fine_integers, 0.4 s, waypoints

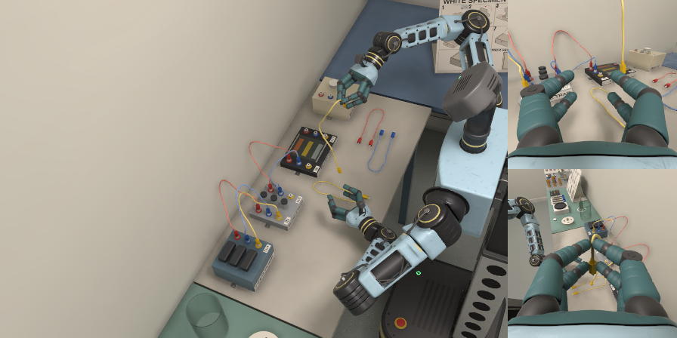R 445 -76 409, 30 85 -43, 94 -34 -1, 1, tips 19 -9 131, 19 8 132, -19 12 130, -19 -12 130. L 413 66 109, 86 -50 0, -50 -86 0, 49, tips 19 33 131, 19 -33 131, -19 -32 131, -19 32 131. Base. Camera -4 1067 1615, 38 -51 -77, -88 -45 -13
44508,-7596,40944,-18312,-12804,-11471,76,1862,-876,13135,1857,820,13173,-1857,1172,12978,-1857,-1165,12956,41254,6618,10869,19289,-5176,19181,4897,1851,3261,13133,1857,-3255,13102,-1857,-3208,13129,-1857,3203,13138,0,0,0

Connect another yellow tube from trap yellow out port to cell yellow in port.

47788,-3710,40906,-18313,-12770,-11531,0,1860,555,12477,1857,-1363,12017,-1857,-465,12237,-1857,439,12234,41247,6614,10890,19284,-5183,19180,4872,1851,3266,13129,1857,-3266,13096,-1857,-3197,13118,-1857,3193,13128,-1,18,3
